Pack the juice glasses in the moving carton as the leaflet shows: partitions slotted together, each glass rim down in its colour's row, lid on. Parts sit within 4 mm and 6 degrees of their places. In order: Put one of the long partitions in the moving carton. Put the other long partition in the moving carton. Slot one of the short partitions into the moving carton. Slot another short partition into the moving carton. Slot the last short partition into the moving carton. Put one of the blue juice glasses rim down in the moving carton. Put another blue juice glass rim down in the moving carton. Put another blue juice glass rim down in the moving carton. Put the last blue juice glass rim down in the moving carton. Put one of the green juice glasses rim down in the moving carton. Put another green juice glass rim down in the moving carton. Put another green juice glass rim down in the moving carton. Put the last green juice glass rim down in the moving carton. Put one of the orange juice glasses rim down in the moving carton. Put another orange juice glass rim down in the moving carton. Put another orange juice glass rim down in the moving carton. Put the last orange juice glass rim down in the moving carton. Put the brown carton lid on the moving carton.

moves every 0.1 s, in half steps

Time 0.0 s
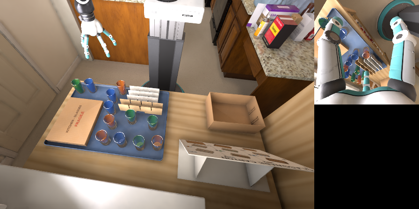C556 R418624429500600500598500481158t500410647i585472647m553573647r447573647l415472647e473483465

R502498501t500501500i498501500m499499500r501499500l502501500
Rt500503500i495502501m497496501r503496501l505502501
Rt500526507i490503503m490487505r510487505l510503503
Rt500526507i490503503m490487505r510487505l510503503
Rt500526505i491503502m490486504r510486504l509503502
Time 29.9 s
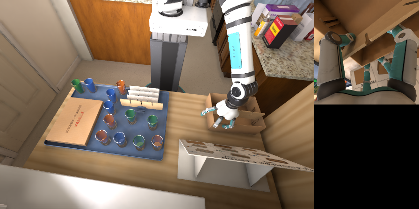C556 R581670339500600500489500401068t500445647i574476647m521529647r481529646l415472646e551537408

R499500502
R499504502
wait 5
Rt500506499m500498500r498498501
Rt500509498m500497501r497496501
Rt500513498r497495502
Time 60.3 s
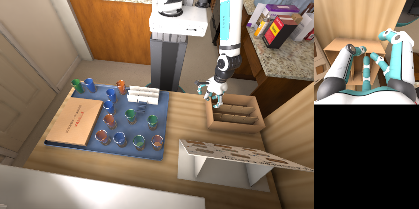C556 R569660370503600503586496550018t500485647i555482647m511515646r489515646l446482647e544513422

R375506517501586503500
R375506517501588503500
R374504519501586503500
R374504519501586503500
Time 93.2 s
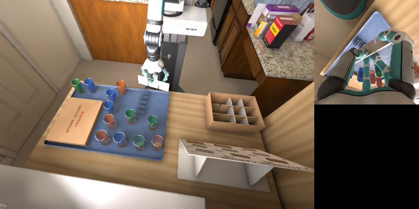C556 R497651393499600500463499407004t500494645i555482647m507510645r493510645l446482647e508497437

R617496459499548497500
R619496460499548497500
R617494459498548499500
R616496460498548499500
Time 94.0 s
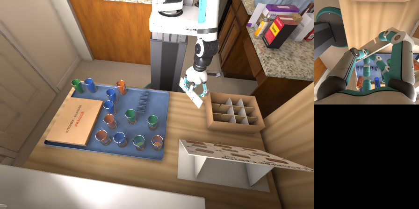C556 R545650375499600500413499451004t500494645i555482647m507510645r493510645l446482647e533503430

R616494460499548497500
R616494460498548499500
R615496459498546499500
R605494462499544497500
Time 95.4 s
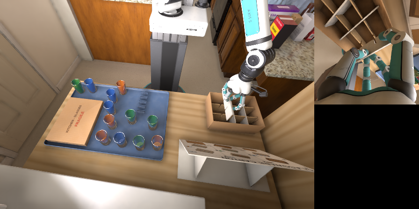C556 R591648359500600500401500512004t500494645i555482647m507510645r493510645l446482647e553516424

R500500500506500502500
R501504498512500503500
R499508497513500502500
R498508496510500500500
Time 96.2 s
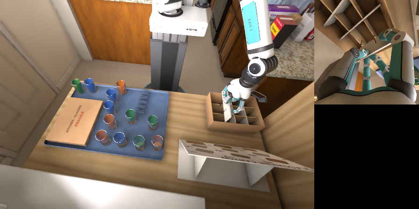C556 R591651357498600509401497512004t500494645i555482647m507510645r493510645l446482647e554522419

R498502499497500501500
R499504504492500502500
R500508510487500501500
R498512513487500501500
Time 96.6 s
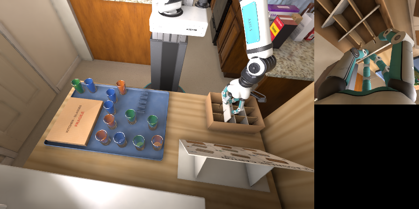C556 R592653358498600504401497512004t500494645i555482647m507510645r493510645l446482647e555521420

R499518512
R500524507497500501500
R499532504
R498536503
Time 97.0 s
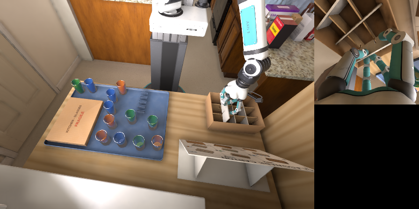C556 R592658359497600501401497512004t500494645i555482647m507510645r493510645l446482647e556523420

R499534502
R498530503
R499522502
R499516502
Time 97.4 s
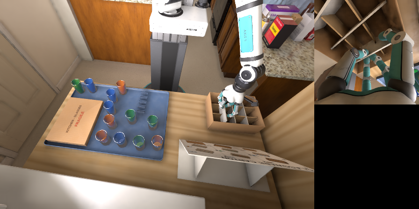C556 R592665359497600501401497512004t500494645i555482647m507510645r493510645l446482647e558527417

R499512502
R498510503
R498506503
hold
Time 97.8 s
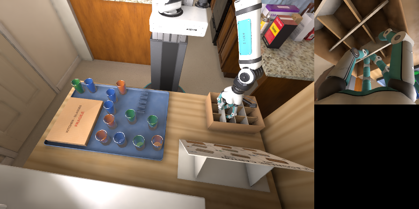C556 R592668359497600501401497512004t500494645i555482647m507510645r493510645l446482647e558529416

hold
hold
hold
R499514502
R499530502
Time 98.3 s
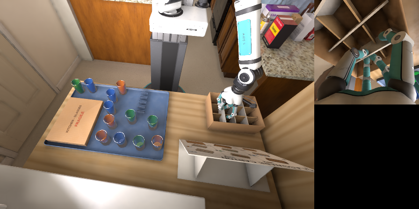C556 R592669359497600500401497512004t500494645i555482647m507510645r493510645l446482647e558530416

R499532502
R499522502
R498510503
hold
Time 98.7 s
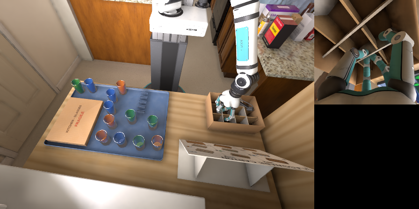C556 R592675359497600501401497512004t500494645i555482647m507510645r493510645l446482647e559533414

hold
hold
Rt500495500m502503500r498503500
hold
Rt500495500m502503500r498503500
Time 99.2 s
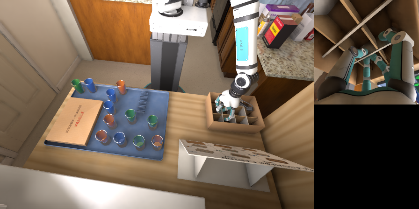C556 R592675359497600500401497512009t500491645i555482647m508512645r492511645l446482647e559533414

Rt500493501m502503500r498503500
Rt500495502m502503501r498503501
hold
Rt500500501m501501501r499501501
Rt500501500
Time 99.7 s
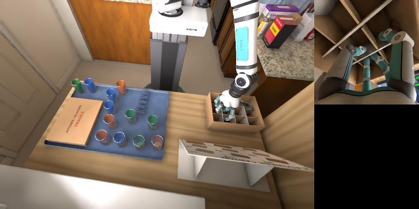C556 R592675359497600500401497512018t500485647i555482647m511515646r490515646l446482647e559533414

hold
hold
R499476502
R499452502
R499436502
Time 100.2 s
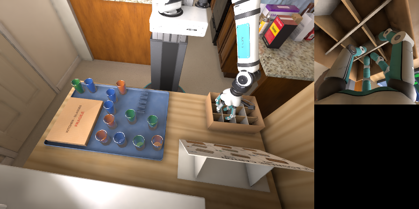C556 R592670359497600500401497512018t500486647i555482647m511515646r489515646l446482647e558530416

R498434503
R499444502
R499460502
R499478502
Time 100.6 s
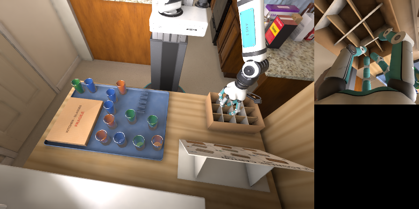C556 R592659359497600500401497512018t500486647i555482647m511515646r489515646l446482647e556523420

hold
hold
hold
Rt500491499i513496500m504505500r496505500l511504500
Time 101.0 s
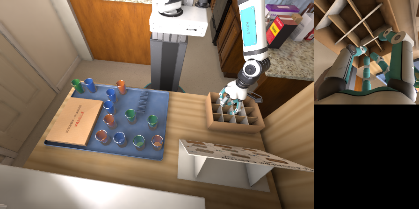C556 R592658359497600500401497512019t500485647i555482647m511515646r489515646l446482647e556522420

Ri515495499r495507501
Rt500476507i515495499m504505500r491512505l511504500
Rt500476506i515495497m504505499r491512504
Rt500475504i515495496m504506499r491512504
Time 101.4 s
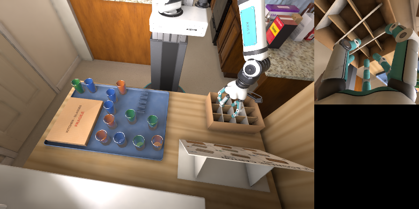C556 R592658359497600500401497512052t500459652i575476645m516521645r480528650l458486647e556522420

Rt500475501i515495496m505507500r491513503
Rt500475499i514495495m506508501r491513502
Rt500475497i514495494m506509501r490513501
Rt500475495i512496494m506508501r490513500
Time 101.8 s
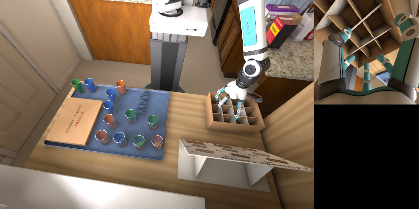C556 R592658359497600500401497512094t500427651i592470639m522531646r469543653l459487647e556522420

Rt500475493i509497496r490513500
Rt500476490i506498497r490513498
Rt500477488i505498498r490513497
R493498503t500478486i505498498r491513497
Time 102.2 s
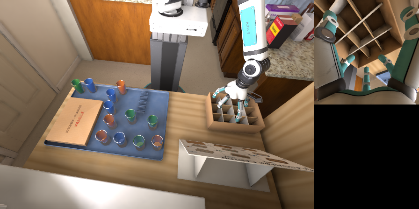C556 R592658359497600500401497512131t500396639i601467635m525535647r457559651l459487647e556522420

R469498503t500483489i505499498r491513496
R437498503t500488492i505499498r491513495
R407496502t500492493i505499497r491513494
R387498503498498499500t500494494i505498497r491512493
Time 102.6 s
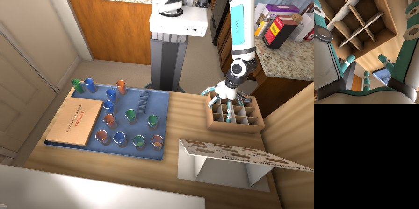C556 R577658359497600500401497512155t500379627i608465632m525535647r445575645l459487647e550519419

R377498504t500498497i505498496r491512492
R374498504t500502501i503499498r492511492
R374498504t500504502r492511491
R374498504500498500500r493510491
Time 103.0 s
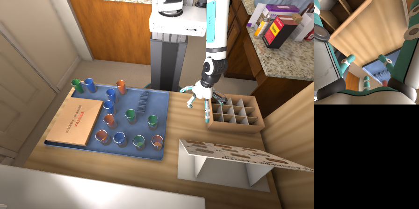C556 R550658359498600500401498511158t500381627i611464629m525535647r435589635l459487647e537514419

R376498505r494508492
R376496505
R374498504
R374498504500500500500
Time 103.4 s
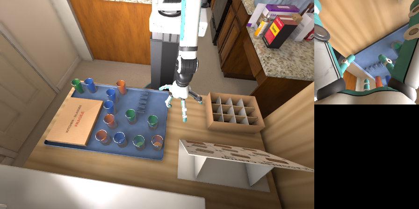C556 R526658360499600500401499510158t500382627i611464629m525535647r431595629l459487647e522512418

R375498502
R375498502500498500500
R375498502
R375498502
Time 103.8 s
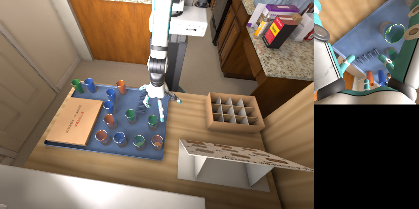C556 R499658360500600500400500509158t500382627i611464629m525535647r431595629l459487647e508512419

R376498505
R376498505
R376498505500498500500
R375498502
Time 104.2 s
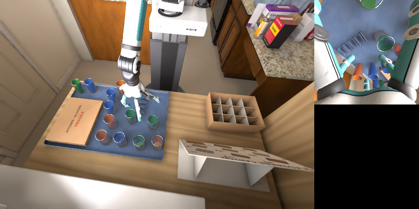C556 R468658361500600500400500509158t500382627i611464629m525535647r431595629l459487647e494515420

R377500504
R378500505
R387498506
R401498503
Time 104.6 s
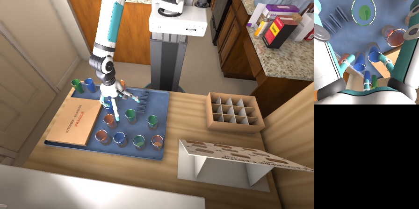C556 R446658361501600500400501509158t500382627i611464629m525535647r431595629l459487647e481521421

R427498501499498502500
R450498502
R476498503
R493498503
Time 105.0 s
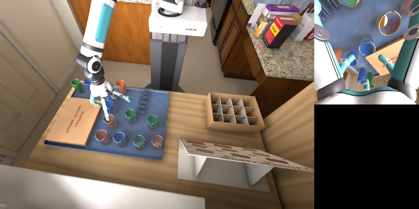C556 R434658361500600500400500508158t500382627i611464629m525535647r431595629l459487647e476524421

hold
hold
hold
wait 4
R503498502
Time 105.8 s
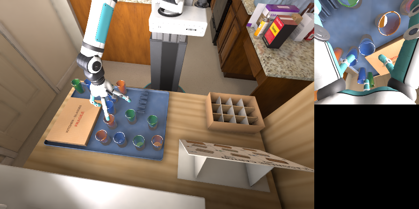C556 R434658361500600500400500508158t500382627i611464629m525535647r431595629l459487647e476524421

hold
R502498501
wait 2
R501520498501500498500
R502540497
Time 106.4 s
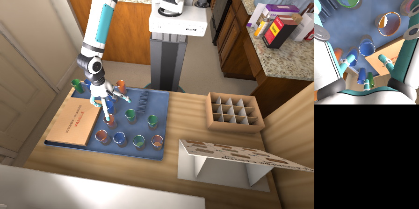C556 R434659361500600500400500508158t500382627i611464629m525535647r431595629l459487647e475525421

R502546497
R502536501
R501520503
hold
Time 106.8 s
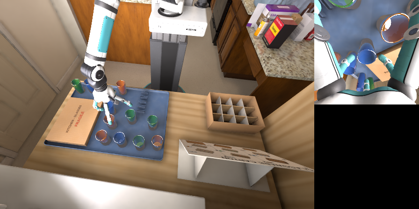C556 R434668360501600500400501508158t500382627i611464629m525535647r431595629l459487647e474531418

hold
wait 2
Rm497497501l504501501
hold
Rm498497501l504501501
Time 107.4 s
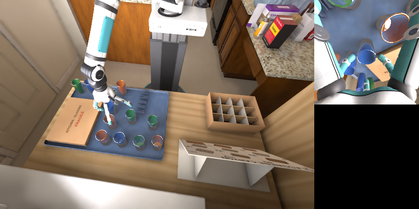C556 R434668360501600500400501508158t500382627i611464629m524533647r431595629l461487647e474531418

Rm498496501l504501501
Rm498496501l504501501
Rm498496501l504501501
Rm497497501l504501501
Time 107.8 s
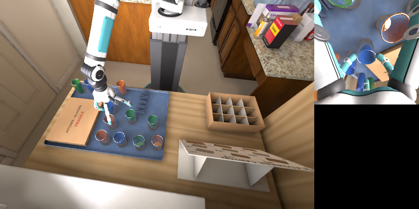C556 R434668360501600500400501508158t500382627i611464629m522530649r431595629l465488649e474531418

Rm497497501l504502501
Rm497497501l504502501
Rm497497501l504502501
Rm497497501
Rl504502501
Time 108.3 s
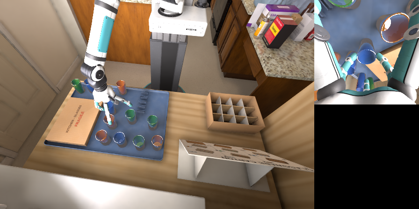C556 R434667360501600500400501508158t500382627i611464629m520528651r431595629l467489651e474531418

R502496501l504503501
R501474503m497497501
R498450503l504504500
R477434509496500502500
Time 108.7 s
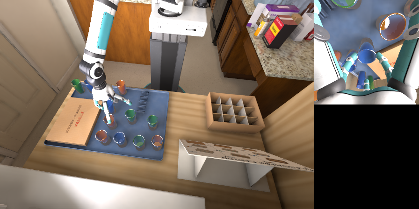C556 R434662360501600500400501508158t500382627i611464629m521528653r431595629l467490653e475527420

R453436516494502506500
R424460523492502509500
R402484528488500511500
R392498531488500511500
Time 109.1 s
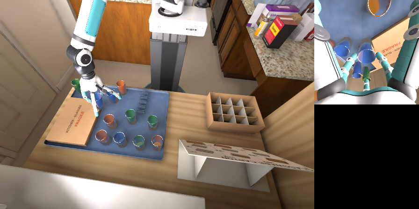C556 R422654364496600495400496508158t500382627i611464629m521528654r431595629l467491653e471523426

R393498534487500513500
R393498534487500513500
R397498531487500513500
R406498528488500511500
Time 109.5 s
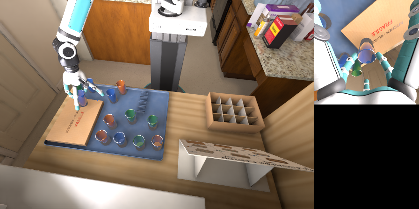C556 R395654371487598484401488509158t500382627i611464629m521528654r431595629l467491653e461526432

R423498525490500510500
R442496518492500509500
R462498513494500506500
R480496508
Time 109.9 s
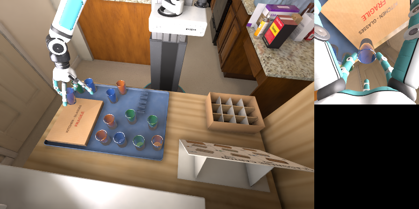C556 R381654375482596478402484510158t500382627i611464629m521528654r431595629l467491653e456530436

hold
hold
hold
hold
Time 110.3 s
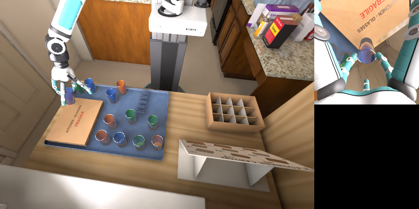C556 R380654375481596478402483510158t500382627i611464629m521528654r431595629l467491653e456530436

R504510501
R506522499
R507522497
R511512495
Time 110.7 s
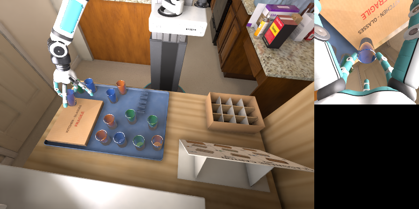C556 R380658374481596478402483510158t500382627i611464629m521528654r431595629l467491653e455532435

R517506490
R526502484
R533502476
R539504471
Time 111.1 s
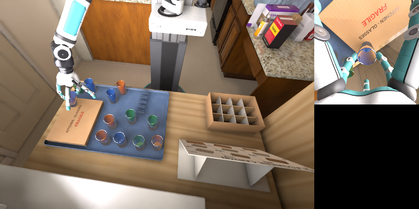C556 R385659371481596478402483510158t500382627i611464629m521528654r431595629l467491653e457532433

R542508466503500499500
R541512465505500496500
R536518469508500491500
R530522474510500490500
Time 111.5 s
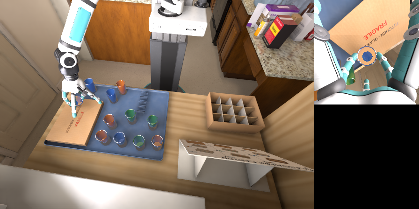C556 R393663363484597481401486509158t500382627i611464629m521528654r431595629l467491653e460535427

R525524478508500491500
R521526483506500494500
R519526489499500502500
R517524492494500506500
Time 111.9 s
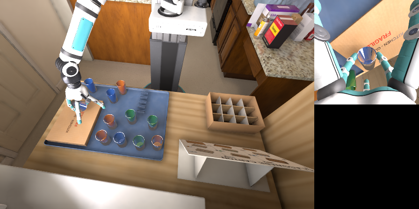C556 R398669359487598485401489509158t500382627i611464629m521527654r431595629l467491653e460540423

R513520495494500506500
R508516496
R506512499
R503506499
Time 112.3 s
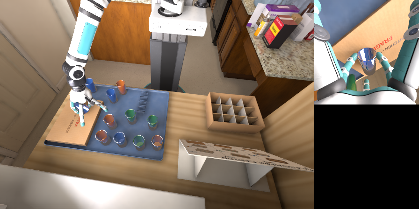C556 R400673358485597483401487509158t500382627i611464629m521527654r431595629l467491653e461542422

R502500501
hold
hold
Rm502504500l496497500
hold
